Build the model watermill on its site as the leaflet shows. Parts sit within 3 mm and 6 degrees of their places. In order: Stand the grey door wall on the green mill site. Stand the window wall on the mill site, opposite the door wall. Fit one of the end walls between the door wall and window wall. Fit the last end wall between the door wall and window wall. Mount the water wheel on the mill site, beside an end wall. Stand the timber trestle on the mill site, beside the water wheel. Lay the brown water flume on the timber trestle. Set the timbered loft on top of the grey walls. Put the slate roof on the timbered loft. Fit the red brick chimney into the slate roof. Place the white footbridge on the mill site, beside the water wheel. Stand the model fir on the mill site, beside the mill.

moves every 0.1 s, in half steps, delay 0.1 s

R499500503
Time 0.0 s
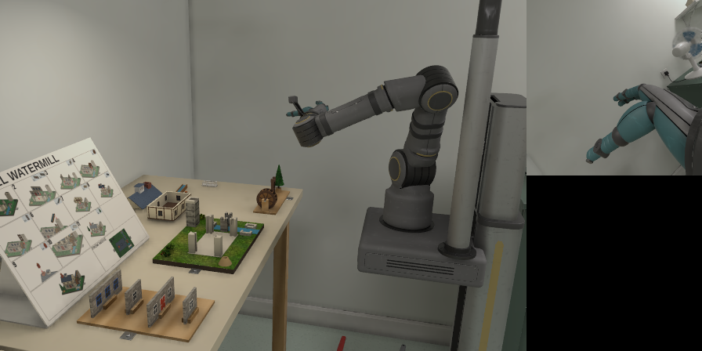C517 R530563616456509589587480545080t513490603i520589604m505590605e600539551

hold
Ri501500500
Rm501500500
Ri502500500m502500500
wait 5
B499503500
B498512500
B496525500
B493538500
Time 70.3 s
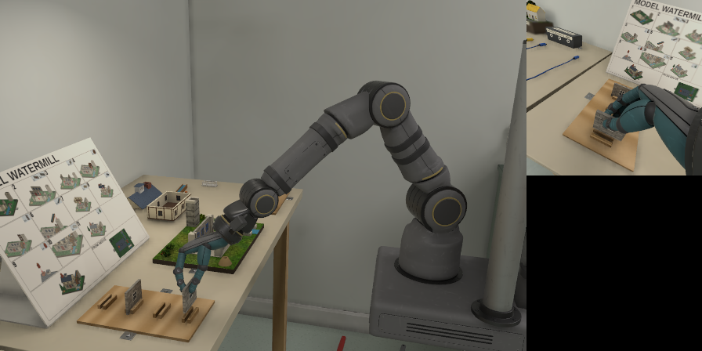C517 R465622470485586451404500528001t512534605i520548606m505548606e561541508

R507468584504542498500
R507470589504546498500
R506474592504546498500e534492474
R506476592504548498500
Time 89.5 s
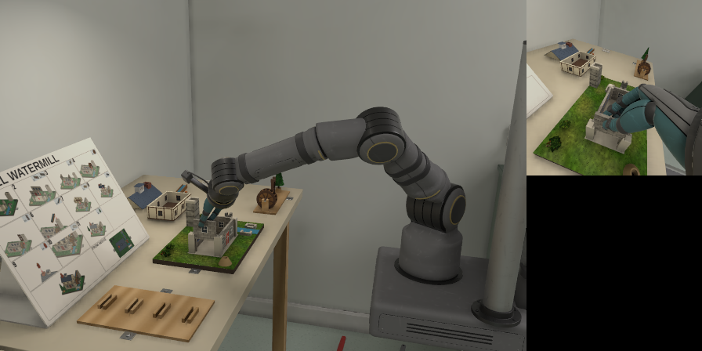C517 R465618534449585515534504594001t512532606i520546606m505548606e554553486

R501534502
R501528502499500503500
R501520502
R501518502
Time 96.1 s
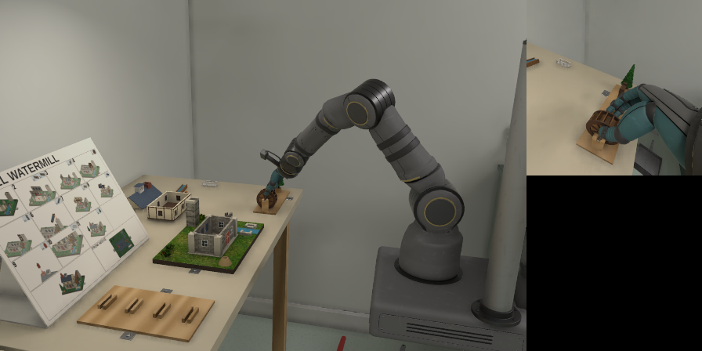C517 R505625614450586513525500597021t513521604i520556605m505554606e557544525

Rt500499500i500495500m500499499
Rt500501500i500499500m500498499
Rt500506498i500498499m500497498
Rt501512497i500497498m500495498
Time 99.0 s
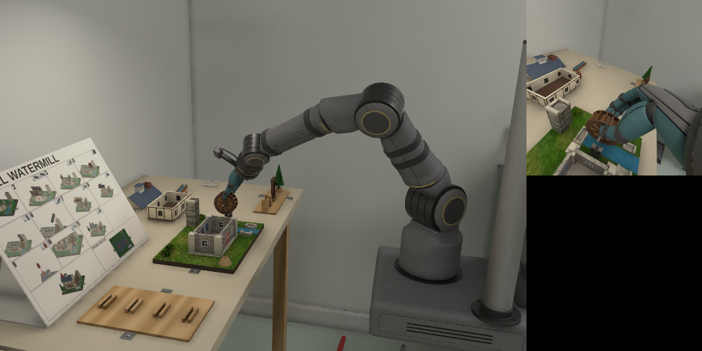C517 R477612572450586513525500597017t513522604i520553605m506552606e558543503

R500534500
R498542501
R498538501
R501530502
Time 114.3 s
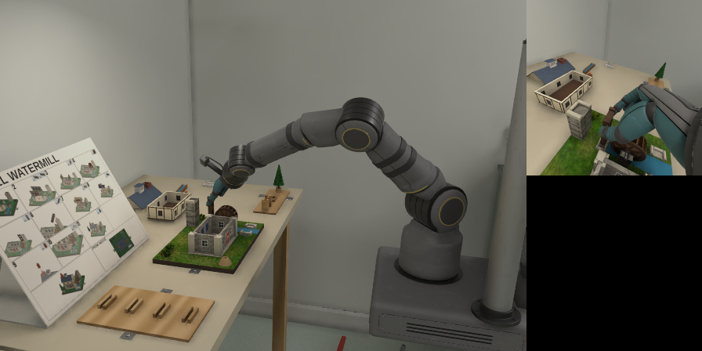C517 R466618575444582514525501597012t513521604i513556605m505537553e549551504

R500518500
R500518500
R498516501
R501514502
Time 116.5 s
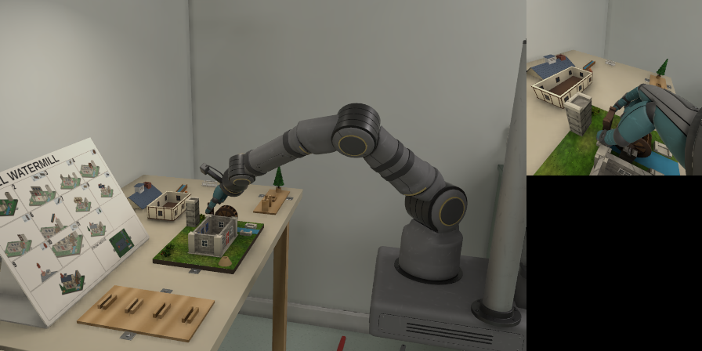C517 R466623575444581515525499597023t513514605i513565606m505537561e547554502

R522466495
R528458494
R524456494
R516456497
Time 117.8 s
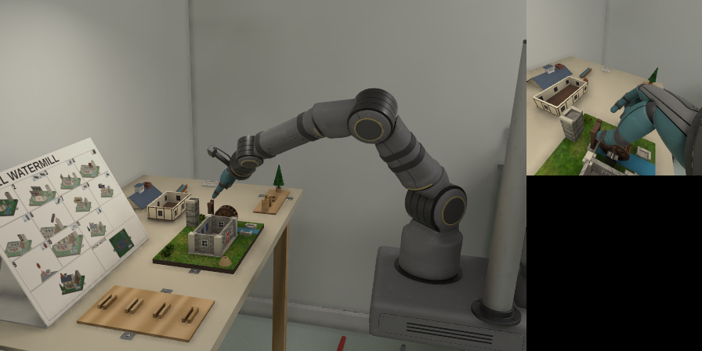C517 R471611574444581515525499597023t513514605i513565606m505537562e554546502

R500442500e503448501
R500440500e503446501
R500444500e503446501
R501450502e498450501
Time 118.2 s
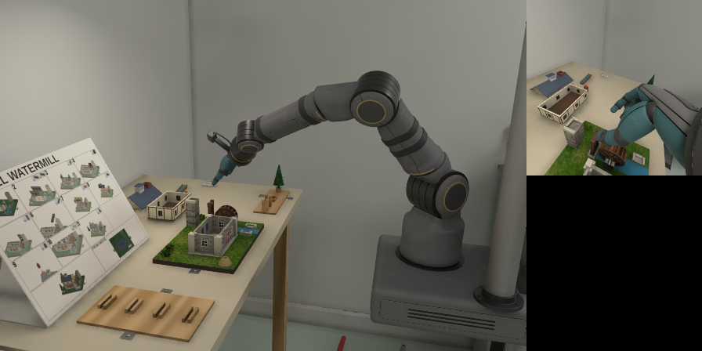C517 R471601573444581515525499597023t513514605i513565606m505537562e555538502

R501462502e495454498
R501478502e495472498
hold
hold
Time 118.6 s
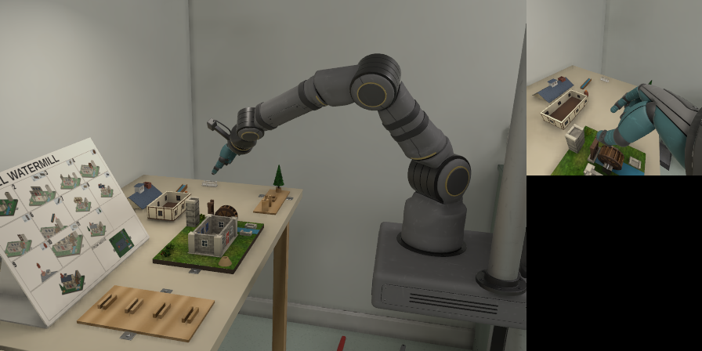C517 R471595574444581515525499597023t513514605i513565606m505537562e554530502

hold
hold
hold
B502497500
B507489500
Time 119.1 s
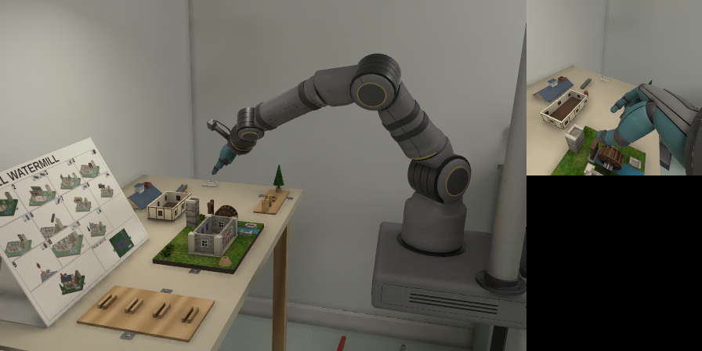C517 R471595573444581515525499597023t513514605i513565606m505537562e554530502

B514477500
B521465500
B527455500
B532448500
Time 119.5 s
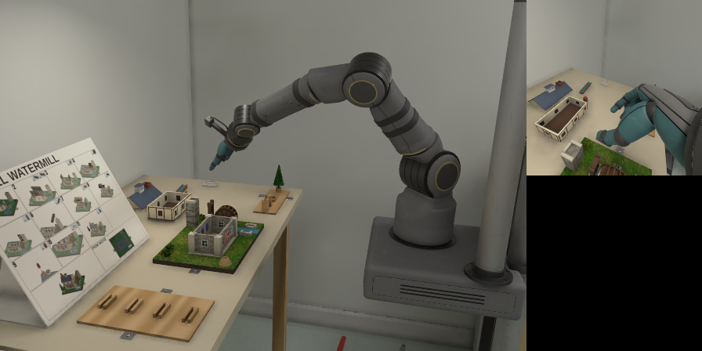C517 R467595588444581515525499597023t513514605i513565606m505537562e550529517

B534444500
B535443500
B534445500
B531449500
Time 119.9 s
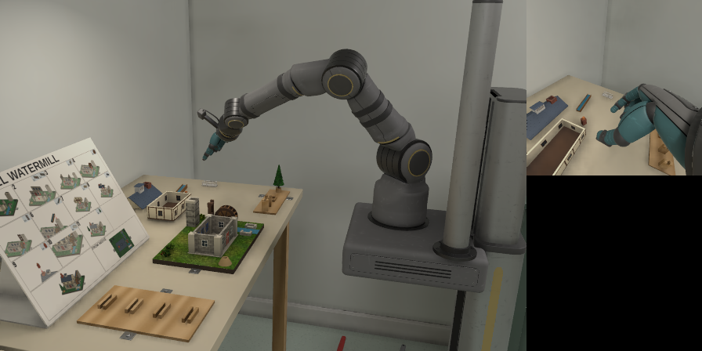C517 R460595611444581515525499597023t513514605i513565606m505537562e545530536

B527456500
B521466500
B515477500
B507489500
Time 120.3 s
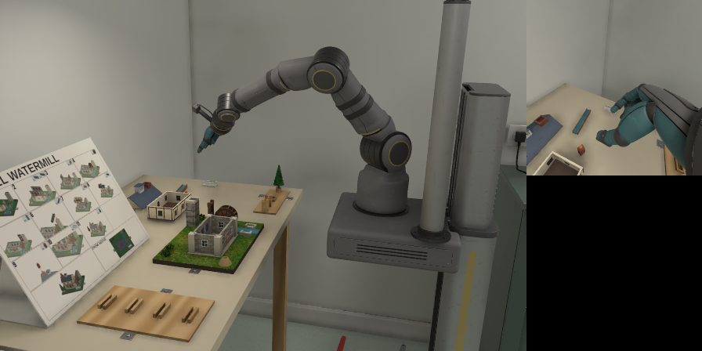C517 R454595630444582515525500597023t513514605i513565606m505537562e538530556

hold
hold
hold
hold
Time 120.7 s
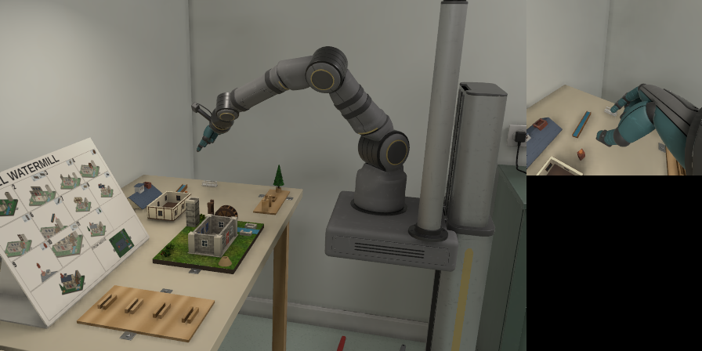C517 R454595631444581515525499597023t513514605i513565606m505537562e538530560

R491510509498494496500t500501500i500499500
R482518513498486490500
R474522516497476484500
R474520516496470477500
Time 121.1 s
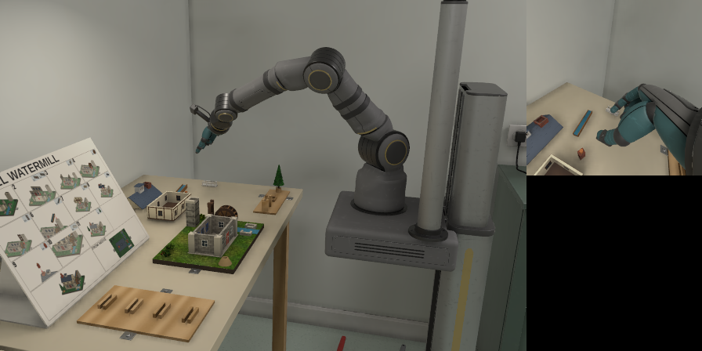C517 R452597632446583512520499598022t513515605i513564606m505537562e536530561

R476518515497464475500
R479518516498462472500
R480518514498462472500
R480516514500462471500
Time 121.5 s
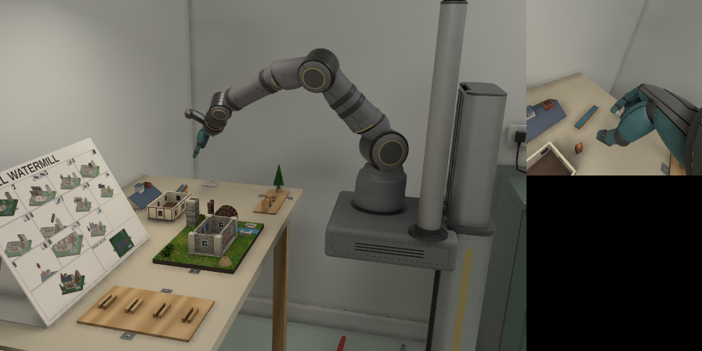C517 R448601634459591501499499600022t513515605i513564606m505537562e534531570

R479516512503462472500
R479518512505460472500
R481520511507460473500
R481520511507460473500
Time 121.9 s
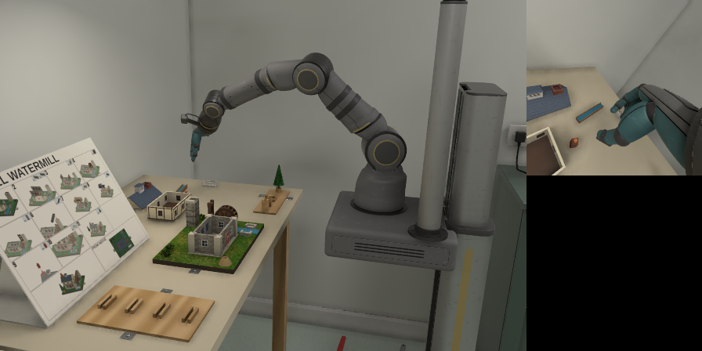C517 R445604636476597495476500597022t513515605i513564606m505537562e532534578

R481518511510462474500
R481518511511462475500
R480520509513462476500
R482520508513462476500
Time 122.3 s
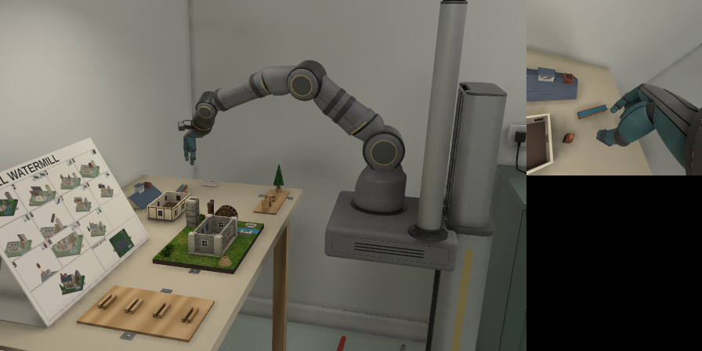C517 R442608638493600497454500589022t513515605i513564606m505537562e528539584

R481520506516462477500
R482520508516462477500
R482520508519462478500
R482522508520462480500
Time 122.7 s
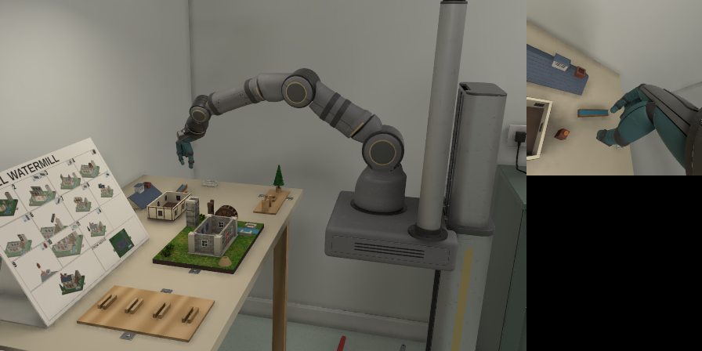C517 R440611639507600506435500576022t513515605i513564606m505537562e525544587

R484522507520462482500
R484522507521462484500
R485522507523462483500
R485520507524462485500
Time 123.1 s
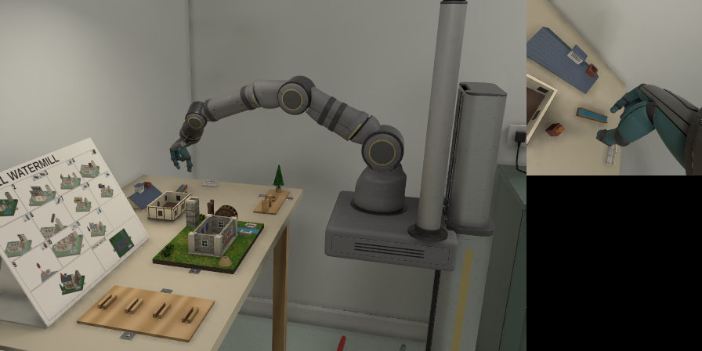C517 R437615641516596521419500559022t513515605i513564606m505537562e523549589

R485522507525460487500
R485522507526460488500
R487524506526462490500
R488526508527462492500
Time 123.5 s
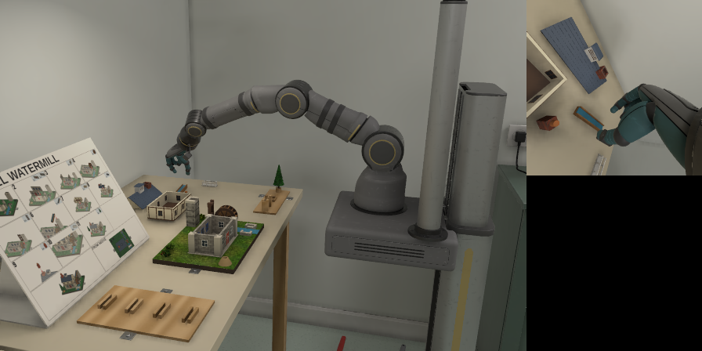C517 R434619643516590540408500538022t513515605i513564606m505537562e521552589

R488528508527464492500
R490534511525466493500
R489540514518474496500
R491542515511484500500
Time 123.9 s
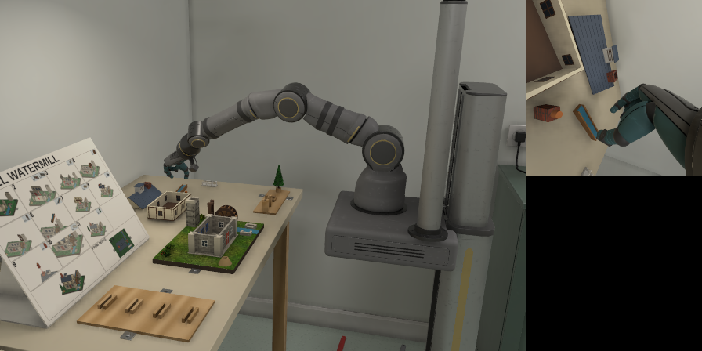C517 R432624645510582556402501517022t513515605i513564606m505537562e520554587

R494528511
R496514506
hold
R501500502500500500500
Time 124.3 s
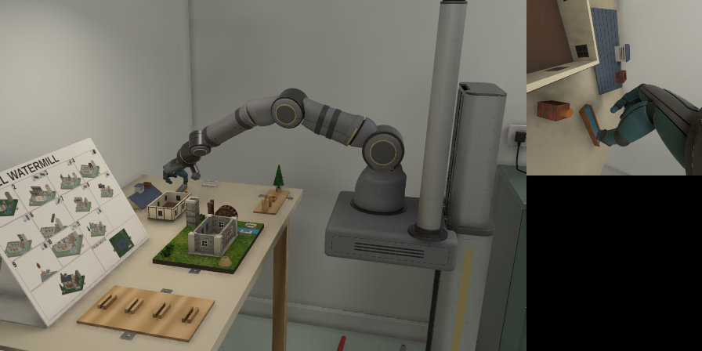C517 R431629647508580559401500513022t513515605i513564606m505537562e518557588

hold
R501500502
R502510510
R505524520
R506534528
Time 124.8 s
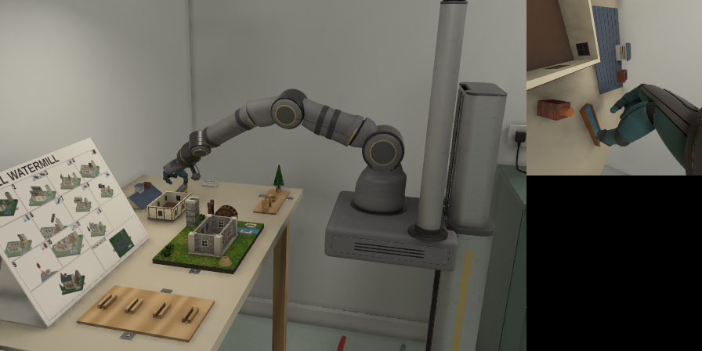C517 R431630647508580559401500513022t513515605i513564606m505537562e518558588

R504536529
R503530525
R503526521
R502516514
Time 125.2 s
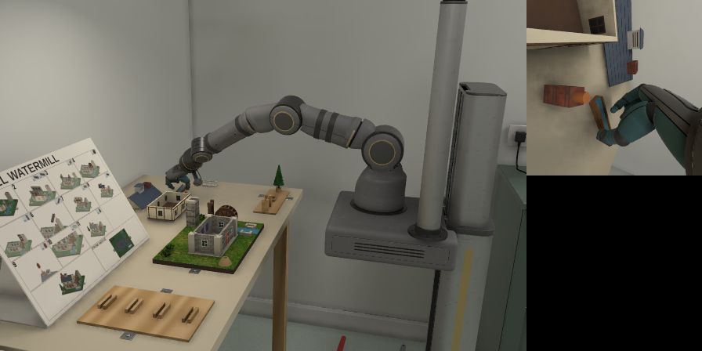C517 R431636652508580559401500513022t513515605i513564606m505537562e518564591

hold
R501502502
hold
hold
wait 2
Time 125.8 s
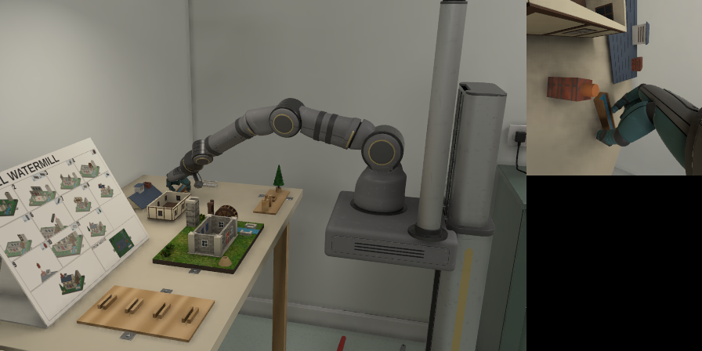C517 R432638653508580559401500513022t513515605i513564606m505537562e517565592

Rt500505500i500494500
hold
Rt500505500i500494500
Rt500505500i500493500
Rt500505500i500494500
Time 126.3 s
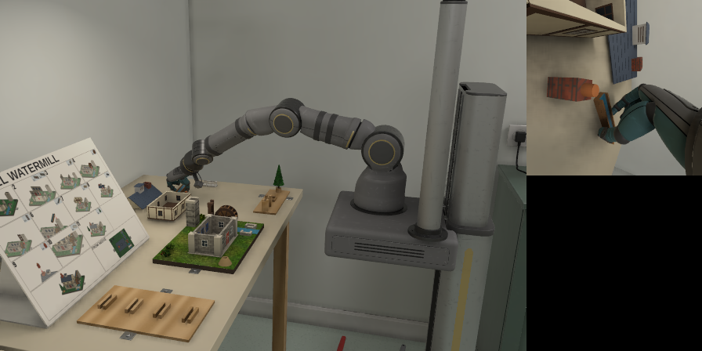C517 R432638653508580559401500513015t513520605i513558606m505537562e517565592

Rt500505500i500493500
Rt500505500i500493500
Rt500505500i501493500
Rt500503499i501495498
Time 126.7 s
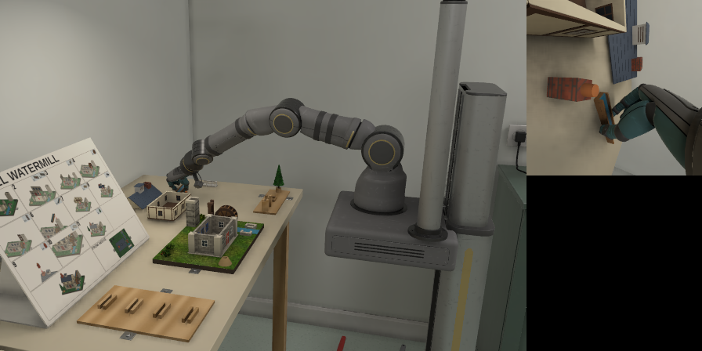C517 R432637653508580559401500513007t513524605i513551607m505537562e517565592

Rt501507498i502492497m500500498
Rt501511496i502490495m500500497
Ri501491497
R502490499500498500500t501512497i501489497m500500497
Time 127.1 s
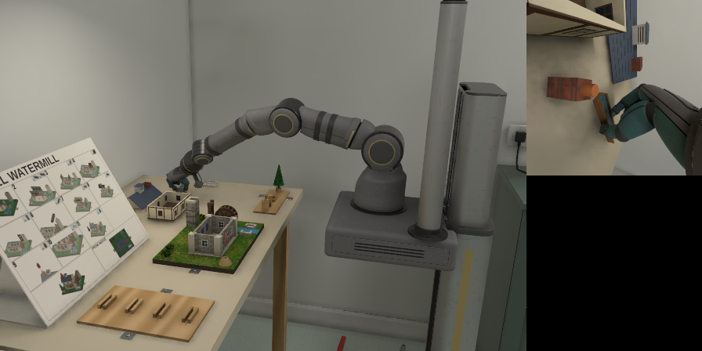C517 R432637653508580559401500513006t513525605i514550605m505537560e517565592

R502470499t501511497m500500497
R507448490500490500500
R514432474500476500500
R523428454500464500500m500500497
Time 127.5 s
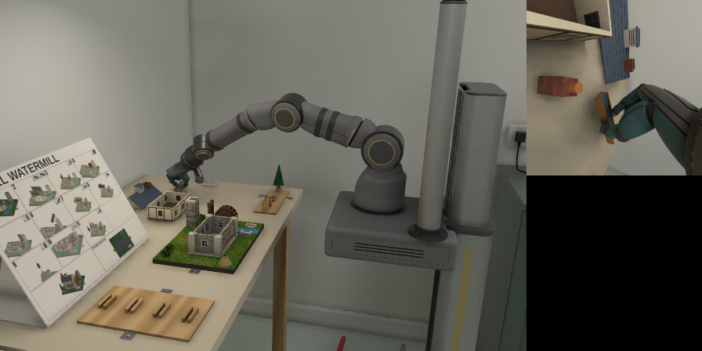C517 R432632652506580560400500509006t513525604i513551606m505537557e518561592

R529432438500456500500
R535442427500454500500
R536452420500452500500m500500498
R538460415499452498500
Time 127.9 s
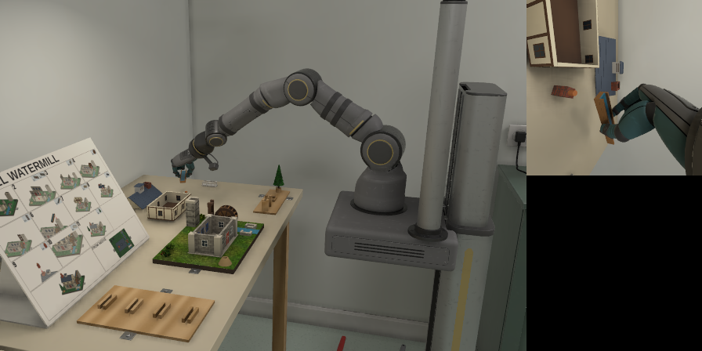C517 R437621642490580560401500484006t513525604i513551606m505537555e527544592

R538464415499450498500
R540468414497450499500
R540472414498450501500
R539476412498452501500
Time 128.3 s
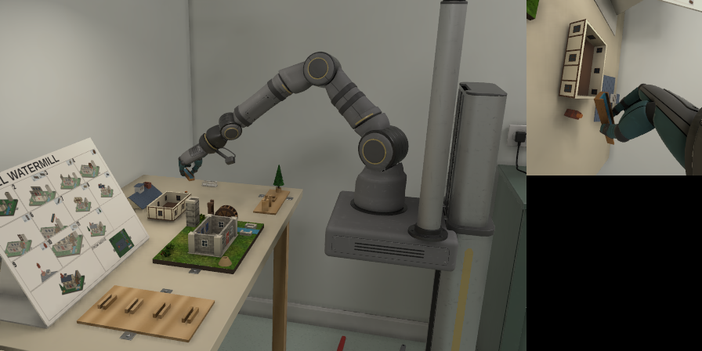C517 R443615626474580554410500456006t513525604i513551606m505537553e540534598

R538478410500452500500
R539480412499452498500
R539482412498452501500
R540484414498452501500
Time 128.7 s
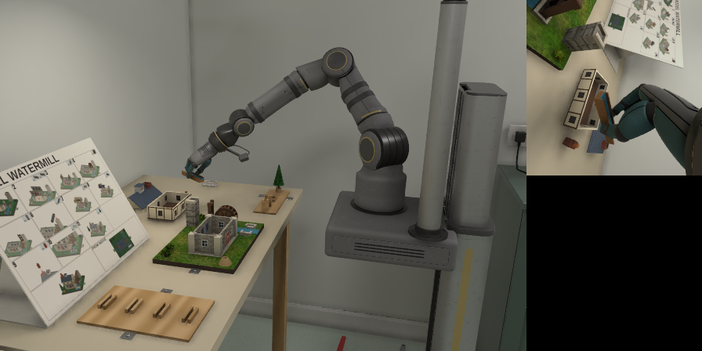C517 R449612610460580545427501432006t513525604i513551606m505537553e552533609

R540486414498452501500
R538490415498450501500
R537492413497450499500
R537498413498452501500
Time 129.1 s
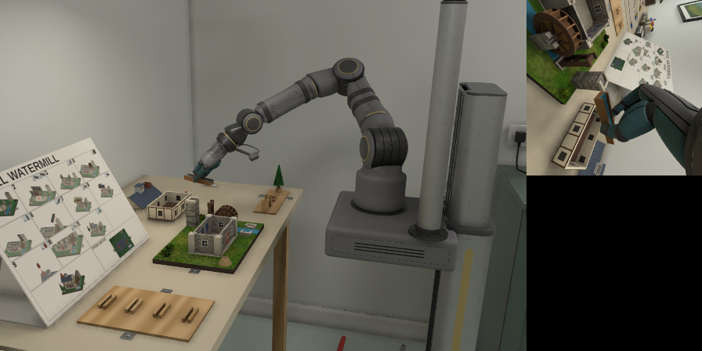C517 R456610594448580531449501414006t513525604i513551606m505537553e561541621

R537504413500456500500
R533514423500464500500e497544523
R527522439499478498500
R517522459
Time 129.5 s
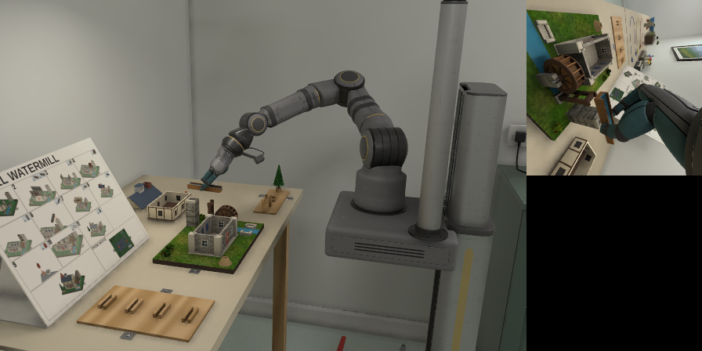C517 R462611579442580517473501404006t513525604i513551606m505537553e563550628

R509516481
hold
hold
hold
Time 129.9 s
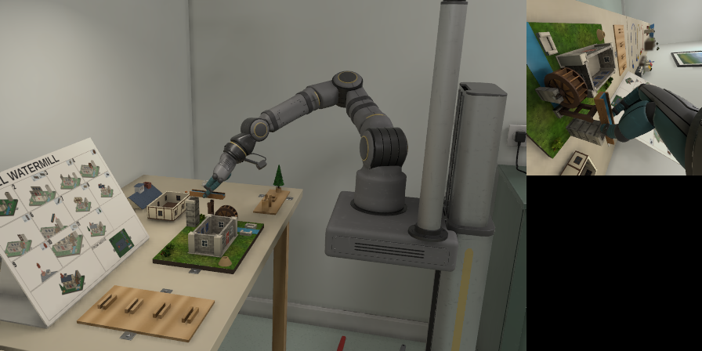C517 R463613576442580515475500403006t513525604i513551606m505537553e561550628

R498498501
hold
R498502501498498501500
R499508503497494499500
R497514503495494498500
R499516503
